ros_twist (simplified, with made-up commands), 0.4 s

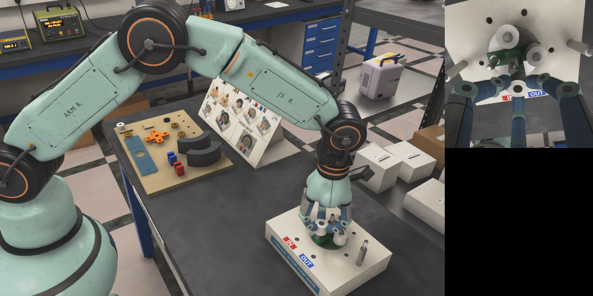R 398 -438 121, 1 0 -100, -84 -54 -1, 21, tips 0 -20 146, 16 9 146, -16 8 146. Base. Camera -112 -650 691, 58 58 -58, 70 -72 -3

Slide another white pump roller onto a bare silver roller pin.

twist: {linear: {x: 0.000, y: 0.000, z: -0.036}, angular: {x: 0.00, y: 0.00, z: 0.00}}
gripper: {position: 0.006}
thumb: {thumb_x: 0.000, thumb_y: 0.000, thumb_z: 0.000}
index: {index_x: 0.003, index_y: -0.002, index_z: 0.001}
middle: {middle_x: 0.000, middle_y: 0.000, middle_z: 0.000}
cmd_vel: {linear: {x: 0.000, y: 0.000}, angular: {z: 0.000}}
